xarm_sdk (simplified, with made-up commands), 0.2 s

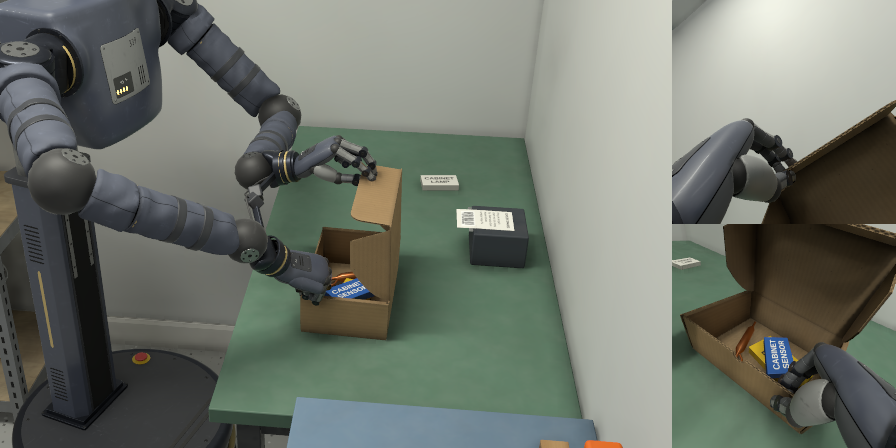R 550 -115 856, -17 36 -92, 87 50 3, 0, tips 17 39 124, 20 52 124, 7 49 124, -10 44 56, -24 41 52. L 603 29 1034, 90 19 -39, -38 -9 -92, 0, tips 15 -41 124, 25 -54 125, 5 -55 125, -10 -43 56, -22 -42 51. Base. Camera 1111 -1336 1785, -33 80 -50, 92 39 2
right.set_servo_cartesian([549.8, -115.3, 856.3, 177.8, -23.4, 120.6])
right.set_gripper_position(0)
right.move_thumb(17.1, 39.4, 124.3)
right.move_index(20.0, 52.2, 124.2)
right.move_middle(6.6, 49.1, 123.9)
right.move_ring(-10.3, 43.8, 56.4)
right.move_little(-23.7, 41.1, 51.9)
left.set_servo_cartesian([603.3, 28.9, 1033.6, -112.9, -0.4, -77.9])
left.set_gripper_position(0)
left.move_thumb(15.1, -41.5, 123.8)
left.move_index(24.6, -54.5, 125.2)
left.move_middle(4.7, -55.0, 125.1)
left.move_ring(-10.1, -43.1, 55.7)
left.move_little(-21.9, -42.0, 50.6)
base.move(0.0, 0.0, 0.0)

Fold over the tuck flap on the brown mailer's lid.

right.set_servo_cartesian([541.9, -116.8, 834.6, 180.1, -24.9, 119.8])
right.move_thumb(19.7, 75.6, 104.9)
right.move_index(19.6, 37.9, 117.6)
right.move_middle(4.0, 33.7, 114.9)
right.move_ring(-10.2, 43.0, 56.5)
right.move_little(-22.1, 41.5, 52.0)
left.set_servo_cartesian([600.2, 28.1, 1026.6, -116.6, -0.5, -78.3])
left.move_thumb(15.1, -39.8, 123.9)
left.move_index(23.8, -55.9, 125.3)
left.move_middle(5.8, -56.5, 125.1)
left.move_ring(-10.4, -42.8, 55.6)
left.move_little(-21.5, -42.0, 50.6)
base.move(-0.2, 0.0, 0.0)
